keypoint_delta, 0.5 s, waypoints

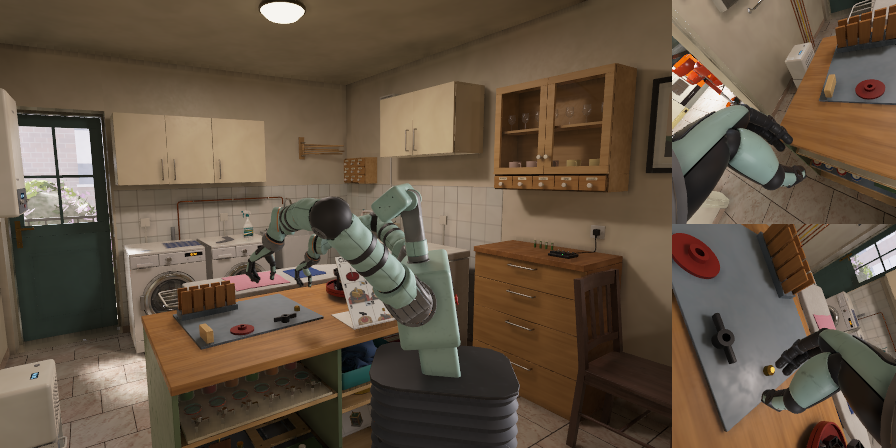R -134 451 1618, 14 98 15, -84 4 55, 30, tips 12 18 104, 18 60 105, 4 61 105. L -218 305 1177, 13 96 24, 99 -12 -9, 30, tips 12 -18 104, 18 -60 105, 3 -61 105. Base. Camera 1474, 0 12 99, 100 1 0

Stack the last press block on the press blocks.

R438531360487491570462491516t500500500i500500500m500499500 L500500499504499501495501501t500499500i500500500 B500500500
